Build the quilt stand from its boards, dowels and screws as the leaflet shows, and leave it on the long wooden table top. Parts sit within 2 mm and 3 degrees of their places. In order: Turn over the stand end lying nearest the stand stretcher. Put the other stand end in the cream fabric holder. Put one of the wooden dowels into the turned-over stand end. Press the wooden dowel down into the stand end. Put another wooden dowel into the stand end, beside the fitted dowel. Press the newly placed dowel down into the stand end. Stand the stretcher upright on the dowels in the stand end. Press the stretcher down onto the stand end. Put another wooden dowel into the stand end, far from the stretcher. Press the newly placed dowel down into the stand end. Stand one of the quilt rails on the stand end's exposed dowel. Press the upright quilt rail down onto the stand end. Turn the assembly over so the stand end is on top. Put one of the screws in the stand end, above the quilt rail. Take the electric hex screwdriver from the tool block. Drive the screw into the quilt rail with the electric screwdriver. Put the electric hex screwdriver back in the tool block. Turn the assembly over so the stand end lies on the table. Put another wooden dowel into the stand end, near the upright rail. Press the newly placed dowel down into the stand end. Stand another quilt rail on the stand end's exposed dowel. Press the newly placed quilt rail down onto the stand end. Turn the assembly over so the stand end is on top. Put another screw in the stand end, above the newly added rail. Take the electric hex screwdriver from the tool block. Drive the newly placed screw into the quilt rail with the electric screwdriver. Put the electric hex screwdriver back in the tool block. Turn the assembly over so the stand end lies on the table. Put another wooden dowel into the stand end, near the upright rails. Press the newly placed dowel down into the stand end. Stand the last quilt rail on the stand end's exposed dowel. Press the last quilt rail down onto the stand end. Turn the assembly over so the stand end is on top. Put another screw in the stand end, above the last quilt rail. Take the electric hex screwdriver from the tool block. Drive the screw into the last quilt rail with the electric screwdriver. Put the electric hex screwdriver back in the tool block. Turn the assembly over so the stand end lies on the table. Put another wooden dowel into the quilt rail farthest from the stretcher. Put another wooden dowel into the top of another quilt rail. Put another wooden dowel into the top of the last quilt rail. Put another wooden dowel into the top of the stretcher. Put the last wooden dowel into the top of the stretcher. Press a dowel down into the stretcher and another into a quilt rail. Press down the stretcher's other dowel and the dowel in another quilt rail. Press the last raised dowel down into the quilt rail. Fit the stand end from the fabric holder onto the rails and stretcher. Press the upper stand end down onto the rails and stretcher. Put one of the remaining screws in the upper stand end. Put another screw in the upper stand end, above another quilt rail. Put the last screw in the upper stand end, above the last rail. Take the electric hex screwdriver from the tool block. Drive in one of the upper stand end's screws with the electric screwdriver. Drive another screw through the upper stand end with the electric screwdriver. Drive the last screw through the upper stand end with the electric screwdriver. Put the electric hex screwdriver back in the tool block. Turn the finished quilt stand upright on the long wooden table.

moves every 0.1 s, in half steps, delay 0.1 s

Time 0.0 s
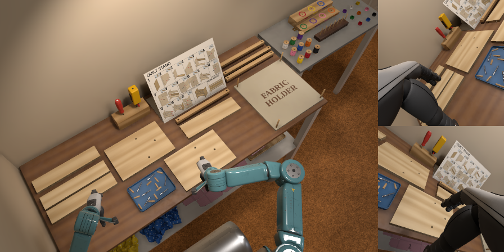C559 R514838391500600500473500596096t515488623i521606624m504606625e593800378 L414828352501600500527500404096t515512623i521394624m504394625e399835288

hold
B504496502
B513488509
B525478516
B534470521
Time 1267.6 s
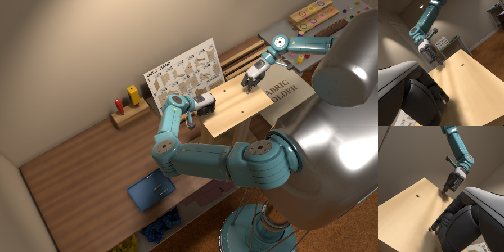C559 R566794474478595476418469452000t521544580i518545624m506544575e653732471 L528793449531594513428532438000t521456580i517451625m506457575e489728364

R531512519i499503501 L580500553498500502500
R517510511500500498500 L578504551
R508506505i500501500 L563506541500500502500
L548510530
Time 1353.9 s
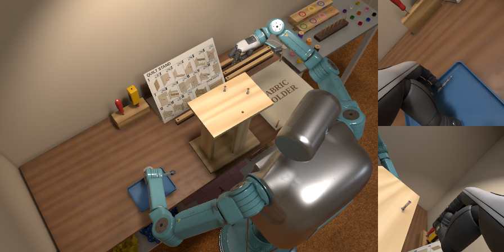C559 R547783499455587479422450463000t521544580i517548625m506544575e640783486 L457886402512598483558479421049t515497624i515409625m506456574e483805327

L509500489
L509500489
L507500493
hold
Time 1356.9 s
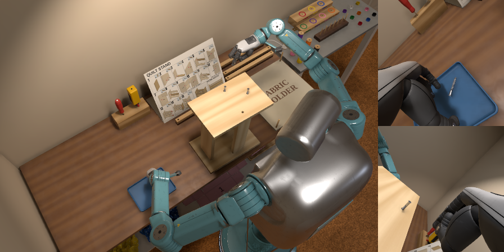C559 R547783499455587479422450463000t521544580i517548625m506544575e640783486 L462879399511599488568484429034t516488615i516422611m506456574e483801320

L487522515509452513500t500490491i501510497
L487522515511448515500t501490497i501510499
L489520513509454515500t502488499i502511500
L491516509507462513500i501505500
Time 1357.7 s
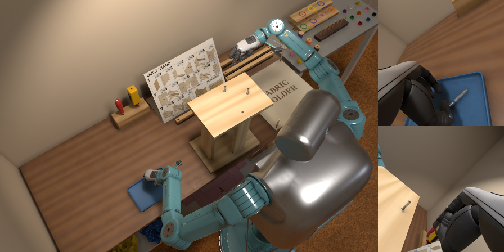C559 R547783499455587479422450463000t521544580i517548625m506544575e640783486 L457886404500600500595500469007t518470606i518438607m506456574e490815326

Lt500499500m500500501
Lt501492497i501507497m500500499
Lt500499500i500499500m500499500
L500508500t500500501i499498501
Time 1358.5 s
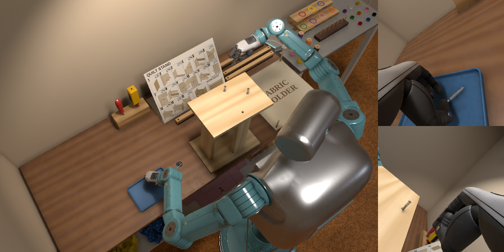C559 R547783499455587479422450463000t521544580i517548625m506544575e640783486 L458891403500600500596500471006t518468607i518438608m506456574e491817328

L500518500
L500510500
hold
hold
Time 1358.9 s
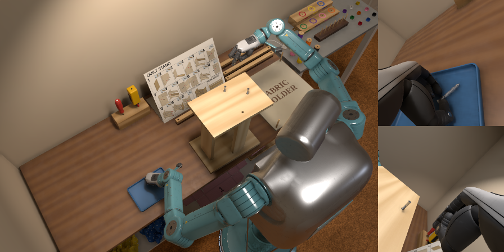C559 R547783499455587479422450463000t521544580i517548625m506544575e640783486 L457894403500600500596500471006t518468607i518438608m506456574e492818329

Li500499500
hold
L500502500
hold
L500504500
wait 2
Lt500495500i500504501
L500502500
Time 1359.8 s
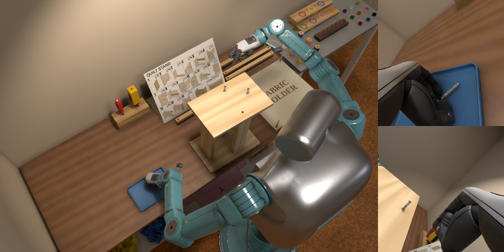C559 R547783499455587479422450463000t521544580i517548625m506544575e640783486 L457894403500600500596500471006t518468606i518438607m506456574e492818329

Li500504500
Li501505500
Lt500499500i501505500
Lt500499500
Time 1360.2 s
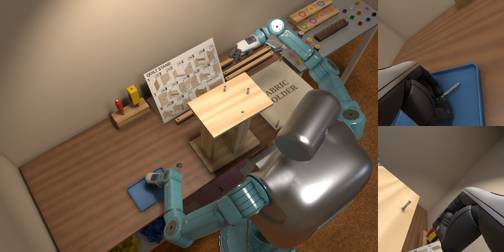C559 R547783499455587479422450463000t521544580i517548625m506544575e640783486 L457894403500600500596500472000t518463606i519443608m506456574e492818329

Lt500502500i499500500
Lt500500499i500501499m500500499
Lt500498498i500502499m500500497
hold
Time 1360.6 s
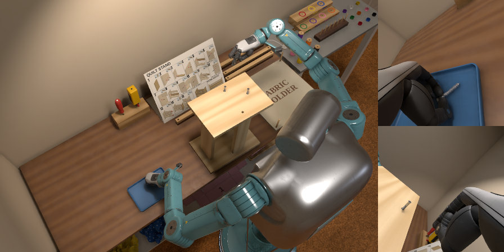C559 R547783499455587479422450463000t521544580i517548625m506544575e640783486 L457894403500600500596500472000t518464606i519445607m506456574e492818329

Li500503499m500500497
Lt500498499m500500497
Lm500500497
Lm500500497
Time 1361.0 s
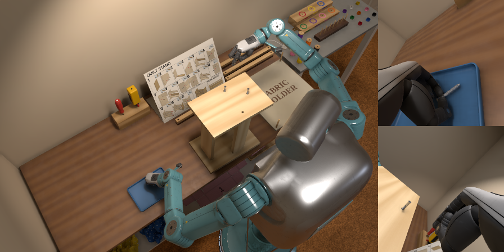C559 R547783499455587479422450463000t521544580i517548625m506544575e640783486 L457894403500600500596500471000t518463605i519446607m506456570e492818329

Lm500500497
Lm500500497
L500498500m500500499
L500494500m500500501
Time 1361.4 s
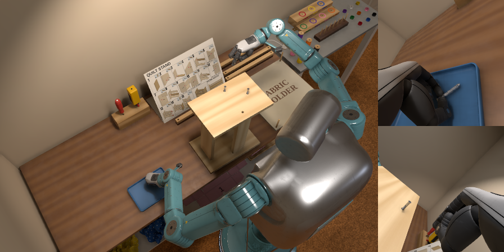C559 R547783499455587479422450463000t521544580i517548625m506544575e640783486 L458894403500600500596500471000t518463605i519446607m506456566e492818329

L500486500m500500502
L500482500t501497499m500500502
L500478500m500500502
L500476500
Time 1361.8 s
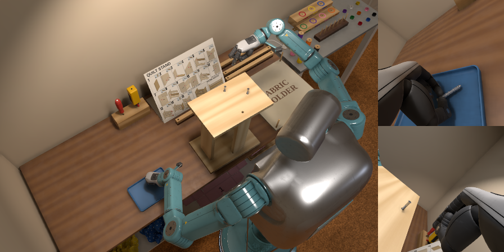C559 R547783499455587479422450463000t521544580i517548625m506544575e640783486 L458891403500600500596500471000t518463606i519446607m507456568e491817328

L500474500i500503499
L500476500
L500484500
hold
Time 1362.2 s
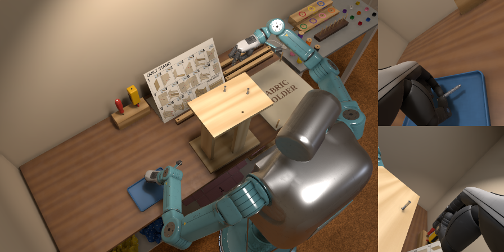C559 R547783499455587479422450463000t521544580i517548625m506544575e640783486 L458886403500600500596500472000t518463606i519446607m507456569e490815326

hold
hold
R510496483500498500500 L502488518500508502500
R519494464500494500500 L505474537500520502500
R531490444500490500500 L511458555500532504500
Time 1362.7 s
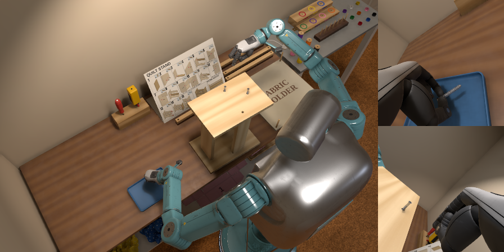C559 R548782496455587479422450462000t521544580i517548625m506544575e643784486 L458884406499600500595501468000t518463606i519446607m507456569e489815328

R538486431500486500500 L512446567502540504500
R543484419500484500500 L516434576501546508500
R548482414498484500500 L515426578503548510500
R550482410498484500500 L517422578503550512500
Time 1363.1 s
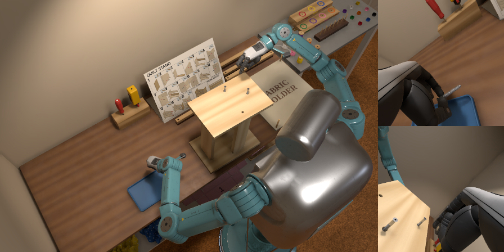C559 R556779481457587475426450455000t521544580i517548625m506544575e652785485 L460872420495600501581505441000t518463606i519446607m507456569e486811333

R548482412498482500500 L518418574503550514500e476470528
R537488423500480500500 L520418570504548518500e478470526
R521494444500478500500 L520416566506548521500
R483510490498474500500 L523412562506548525500
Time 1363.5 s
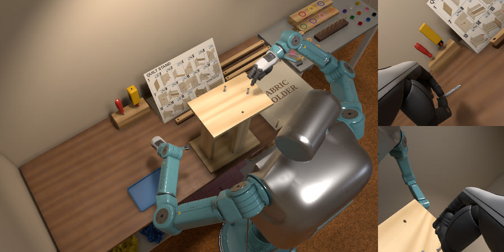C559 R566776463461587469433450444000t521544580i517548625m506544575e657786484 L464853437483598509550517415000t518463606i519446607m507456569e481806339

R449524534498472500500 L523410558506548527500
R437528551498472498500 L523410556506546529500
R446524546500478498500 L526408552508546529500t500498500i501504498
R461516531502484500500 L530404547509544533500
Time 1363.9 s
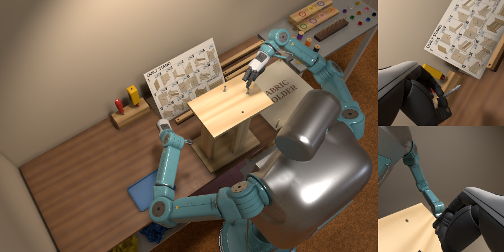C559 R556781469468586461444450434000t521544580i517548625m506544575e639786485 L468836448470593520519526405000t518463606i519446607m507456569e478800344

R476510520502490500500 L532402543509544535500
R489506511 L535402541511542537500
L535402539511542537500e486458519
L537402533513540539500e487456517
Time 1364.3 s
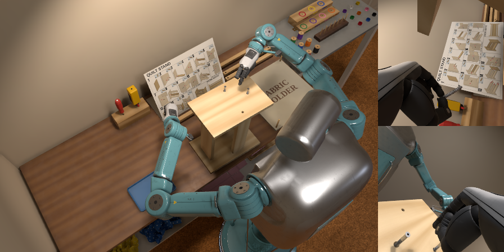C559 R552783473470587460448450431000t521544580i517548625m506544575e634784485 L475815458456581538481533407000t518463606i519447607m507456569e475792348

L538402527513538541500
L540406524515536541500
L540404522515534541500
L543406516514532543500
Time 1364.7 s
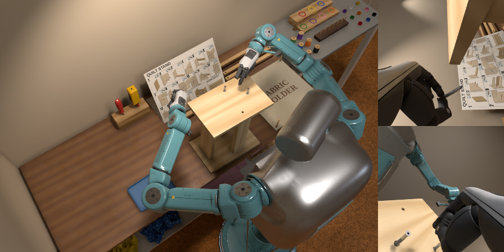C559 R552783473470587460448450431000t521544580i517548625m506544575e634784485 L483794465447562558448530420000t518463606i519447607m507456569e473784351

L545406512516532544500
L547408508518530544500
L550412506518530544500
L558430503513530541500
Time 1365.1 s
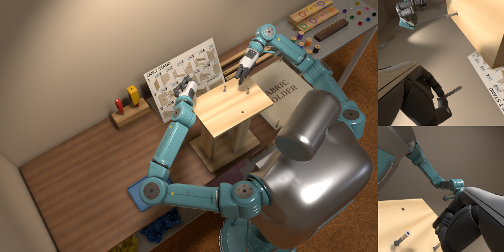C559 R552783473470587460448450431000t521544580i517548625m506544575e634784485 L492773468446536576424518438000t518463606i519447607m507456569e472776353

L566454500507532535500
L578494499496538524500
L585530497485542515500
L589546492479544510500
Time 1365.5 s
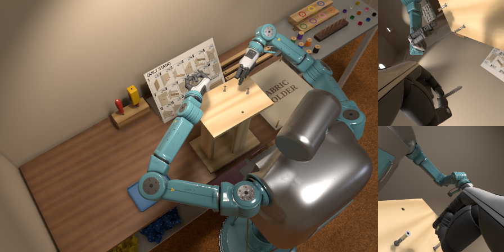C559 R552783473470587460448450431000t521544580i517548625m506544575e634784485 L508766468461524589409500460000t518463606i519447607m507456569e472769355

L592548486479544508500
L594544480481546506500
L595540474482548504500
L593534466484550503500
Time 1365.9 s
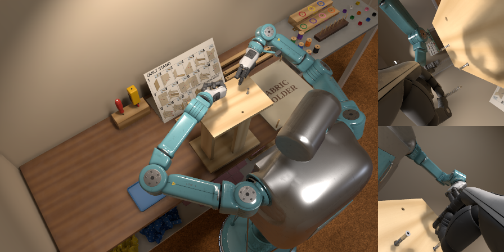C559 R552783473470587460448450431000t521544580i517548625m506544575e634784485 L528776465489535593401491491000t518463606i519447607m507456569e473766360

L594530460486550499500
L590526456490550497500
L582522453492548495500
L563526463494538496500e510532523
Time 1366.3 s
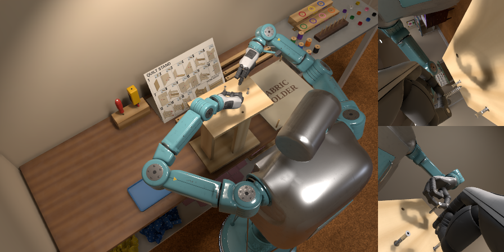C559 R552783473470587460448450431000t521544580i517548625m506544575e634784485 L548782456521543588404492527000t518463606i519447607m507456569e475773367

L540532475496524496500
L521532488496512498500
L509526493498506498500t500496499
L502514498
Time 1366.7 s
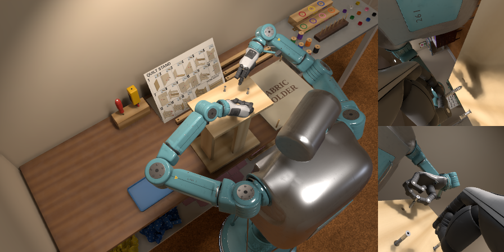C559 R552783473470587460448450431000t521544580i517548625m506544575e634784485 L557788451536544582409495542000t518463606i519447607m507456569e476778368

hold
hold
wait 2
L500500500498500496500
L500500500495498490500
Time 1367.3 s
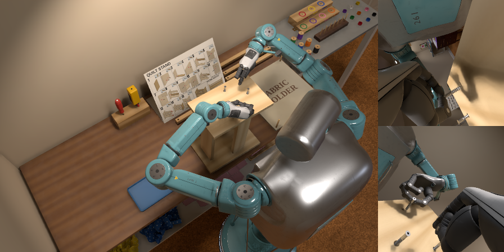C559 R552783473470587460448450431000t521544580i517548625m506544575e634784485 L557790451537544582410496543000t518463607i519447608m507456569e476779368

L500502500493498483500
L500502500494498481500
L500500500495498486500
L500500500497498492500
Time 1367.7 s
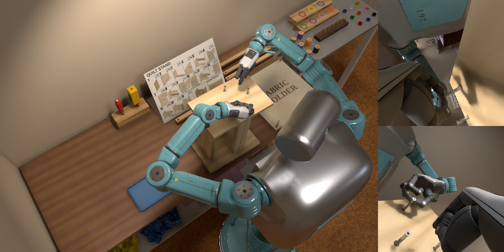C559 R552783473470587460448450431000t521544580i517548625m506544575e634784485 L557790451541543580409508541000t518463607i519447608m507456569e477783367

hold
L500500500500500498500
hold
hold
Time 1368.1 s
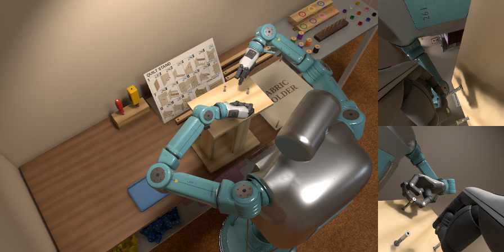C559 R552783473470587460448450431000t521544580i517548625m506544575e634784485 L557790451541543580409511541000t518463607i519447608m507456569e477784367

hold
L502500502
L504502504
L504504502
L502506500
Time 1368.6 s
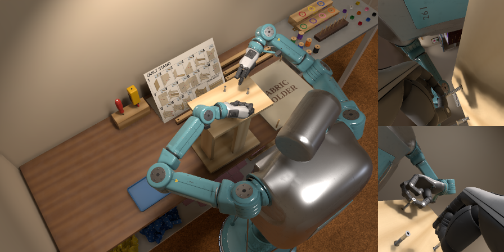C559 R552783473470587460448450431000t521544580i517548625m506544575e634784485 L558790451541543580409511541000t518463607i519447608m507456569e477784367

L498506496
L497506494
L497504494
L499504494
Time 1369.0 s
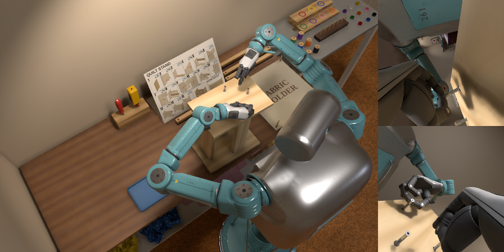C559 R552783473470587460448450431000t521544580i517548625m506544575e634784485 L557791451541543580409511541000t518463607i519447608m507456569e477785366

L497504492
L497504492
Lt502496498i501504497
hold
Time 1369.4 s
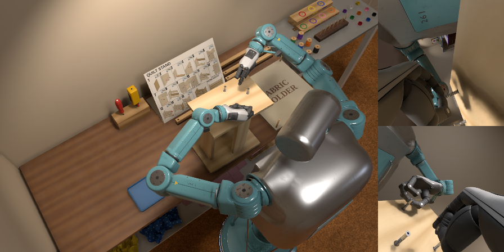C559 R552783473470587460448450431000t521544580i517548625m506544575e634784485 L557792449541543580409511541000t518463607i519447608m507456569e476786365

Lt502494497i501506497m500500499
hold
Lt501493496i500507496m500500498
hold
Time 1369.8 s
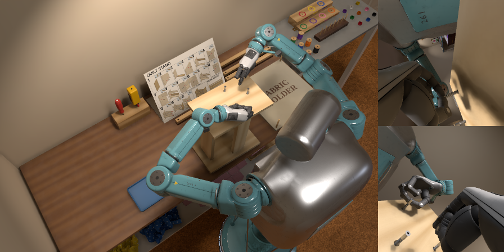C559 R552783473470587460448450431000t521544580i517548625m506544575e634784485 L557792449541543580409511541000t518463607i519447608m507456568e476786365

Lt502492496i502507495m500500498
L500500498498500502500
L500502498494500503500t502491495i502508494m500499498
L498504498490500505500t501490495i500510494
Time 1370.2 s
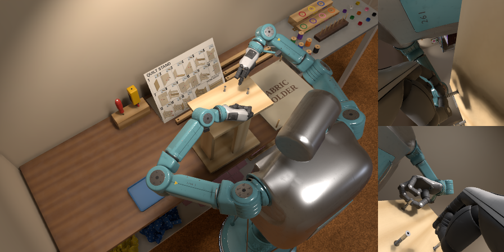C559 R552783473470587460448450431000t521544580i517548625m506544575e634784485 L557792449541545580409511541000t519463607i522447608m507456566e476785365

L496506498490500505500
R498500500 L496508498492500503500t501489494i500511493m500500499e498482504
L500508496494500503500e498488502
L500506498t503488493m500500498e500494502
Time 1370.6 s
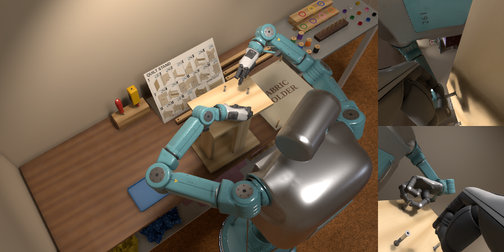C559 R552783473470587460448450431000t521544580i517548625m506544575e634784485 L556794449539551577409510540000t517463607i519447608m507455564e476782366

L500504498
hold
hold
hold
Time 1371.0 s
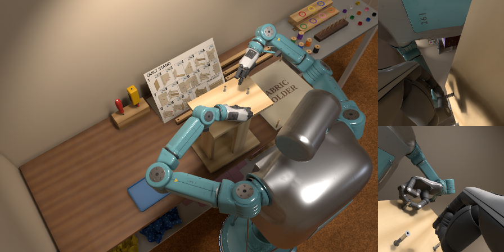C559 R552783473470587460448450431000t521544580i517548625m506544575e634784485 L556794449539551576409510540000t518463607i519447608m507455563e476782366

Lt501494497i501506497
Lt500499500i500501500
Lt500501500i500499500
Lt500502500i500498500
Lt500503499i500498499
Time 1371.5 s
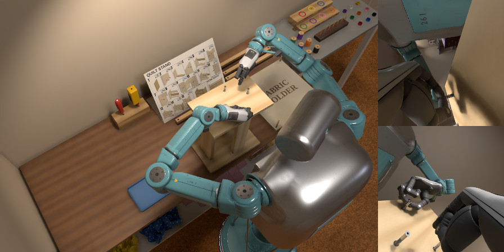C559 R552783473470587460448450431000t521544580i517548625m506544575e634784485 L556794448539551576409510540000t517464607i519446608m507455563e476782366

Lt500503500i499497500
Lt500505501i499492500m500501504
Lt500503500i499493500m500502507
Lt500501499m500502507
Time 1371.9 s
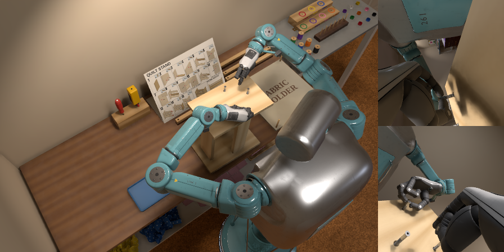C559 R552783473470587460448450431000t521544580i517548625m506544575e634784485 L556794448539551576409510540005t517468607i518441608m507456565e476782366

Lm500500506
Lm500499505
hold
hold
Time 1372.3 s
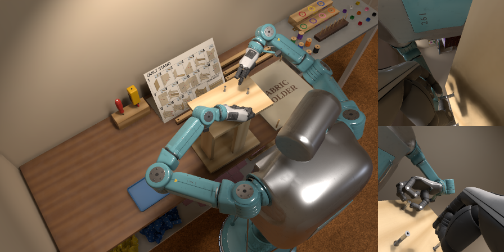C559 R552783473470587460448450431000t521544580i517548625m506544575e634784485 L556794448539551576409510540006t517468606i518438608m507457573e476782366

hold
L498496496
L495492490
L490488481
